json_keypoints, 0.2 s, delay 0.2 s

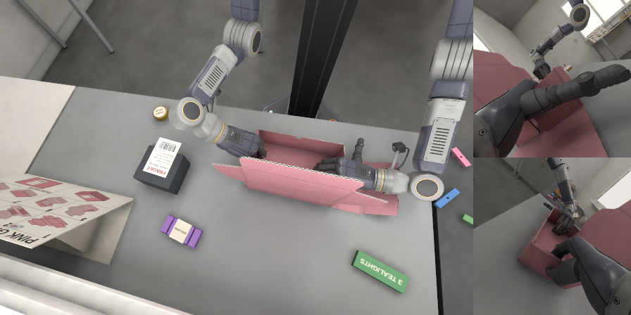R 461 -127 51, 2 16 -99, -2 99 16, 4, tips 15 39 123, 23 58 123, 6 58 123, -10 44 55, -22 41 51. L 453 76 11, 4 -67 -74, 2 75 -67, 42, tips 122 -2 32, 21 -59 126, 4 -59 125, -12 -59 122, -26 -62 109. Base. Camera 713 -27 682, -33 -21 -92, -28 95 -11
{"right": {"points": [458.3, -146.6, 169.5, 461.0, -138.8, 49.2, 460.5, -115.2, 53.0], "thumb": [15.1, 39.2, 123.4], "index": [22.8, 58.1, 123.5], "middle": [6.3, 58.1, 123.2], "ring": [-9.7, 43.5, 55.0], "little": [-21.8, 41.3, 51.0]}, "left": {"points": [448.8, 155.8, 99.8, 453.9, 98.8, -10.1, 453.0, 52.7, 31.1], "thumb": [122.3, -1.8, 32.0], "index": [21.3, -58.6, 125.5], "middle": [4.2, -58.8, 125.4], "ring": [-12.2, -58.9, 121.7], "little": [-26.3, -62.2, 109.0]}, "base": [0.0, 0.0, 0.000]}

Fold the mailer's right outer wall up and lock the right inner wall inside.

{"right": {"points": [459.5, -140.3, 147.9, 459.1, -133.3, 27.7, 458.8, -113.5, 30.5], "thumb": [19.3, 68.9, 108.3], "index": [21.3, 48.8, 119.8], "middle": [5.1, 48.3, 118.4], "ring": [-9.8, 43.3, 56.1], "little": [-21.2, 41.3, 51.8]}, "left": {"points": [446.4, 153.8, 84.6, 447.4, 94.2, -24.1, 447.6, 49.0, 18.4], "thumb": [122.1, -0.5, 31.3], "index": [21.0, -58.5, 125.5], "middle": [3.8, -59.1, 125.6], "little": [-23.0, -62.2, 108.5]}}
